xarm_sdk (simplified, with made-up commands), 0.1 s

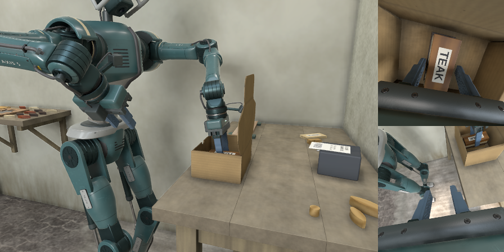R 337 -341 201, -4 71 -70, 100 6 1, 38. L 507 -46 51, 18 1 -98, 6 -100 0, 61. Base. Camera 747 -858 346, -40 89 -23, 91 41 -1
right.set_servo_cartesian([337.4, -340.6, 200.8, 179.4, -45.6, 93.9])
right.set_gripper_position(293)
left.set_servo_cartesian([507.2, -46.3, 51.1, 180.0, -10.1, 3.4])
left.set_gripper_position(471)
base.move(0.0, 0.0, 0.0)

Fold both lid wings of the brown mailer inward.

right.set_servo_cartesian([345.2, -337.2, 200.8, 179.4, -45.6, 93.9])
left.set_servo_cartesian([507.2, -46.3, 60.1, 180.0, -10.1, 3.4])
base.move(0.2, -0.1, 0.0)
